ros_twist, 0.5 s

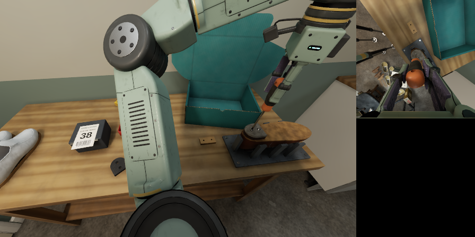R 504 -283 303, 3 -2 -100, 87 -48 3, 33. Base. Head -4 46. Camera 236 -5 498, 69 -5 -72, -7 -100 0

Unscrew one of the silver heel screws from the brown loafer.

twist: {linear: {x: 0.003, y: 0.003, z: 0.020}, angular: {x: 0.02, y: -0.02, z: -0.71}}
gripper: {position: 0.023}
cmd_vel: {linear: {x: 0.000, y: 0.000}, angular: {z: 0.000}}
head: {pan: 0.00, tilt: 0.00}
